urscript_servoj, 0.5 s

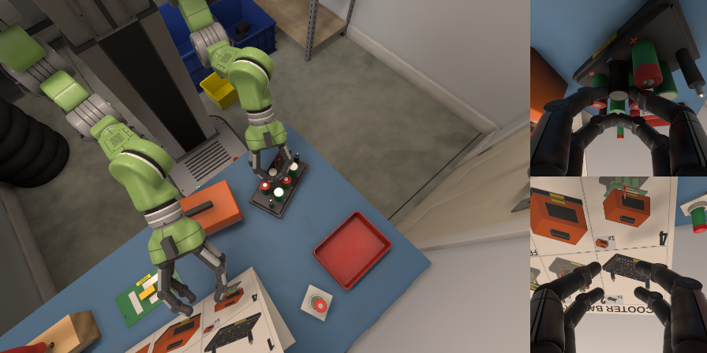R joints -12 -9 63 66 -4 -77 -43, 697 -171 185, 84 -23 -50, 26 96 1, 39, tips 18 -28 147, 18 28 147, -18 28 147, -18 -27 147. L joints -8 -21 57 87 154 108 43, 557 97 80, 53 -22 -82, 38 93 0, 19, tips 18 17 145, 18 -18 145, -18 -5 141, -18 4 141. Torso joints 657. Base. Camera 754 -31 675, -32 17 -93, 61 79 -7
servoj([-0.2037, -0.1552, 1.1002, 1.1577, -0.0653, -1.3443, -0.7432]) # right
rq_move(175) # right
set_thumb([0.018, -0.028, 0.147]) # right
set_index([0.018, 0.028, 0.147]) # right
set_middle([-0.018, 0.028, 0.147]) # right
set_ring([-0.018, -0.027, 0.147]) # right
servoj([-0.1318, -0.3588, 0.9930, 1.5111, 2.6885, 1.8819, 0.7568]) # left
rq_move(217) # left
set_thumb([0.018, 0.017, 0.145]) # left
set_index([0.018, -0.018, 0.145]) # left
set_middle([-0.018, -0.005, 0.141]) # left
set_ring([-0.018, 0.004, 0.141]) # left
set_torso([0.657])
set_base([0.000, 0.000, 0.0000])

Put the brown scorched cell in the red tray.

servoj([-0.2035, -0.1582, 1.0996, 1.1597, -0.0648, -1.3427, -0.7444]) # right
set_ring([-0.018, -0.028, 0.147]) # right
servoj([-0.1320, -0.3360, 1.0895, 1.4986, 2.6105, 2.0327, 0.6941]) # left
rq_move(247) # left
set_thumb([0.018, -0.012, 0.129]) # left
set_index([0.018, 0.024, 0.119]) # left
set_middle([-0.018, 0.022, 0.123]) # left
set_ring([-0.018, -0.023, 0.123]) # left
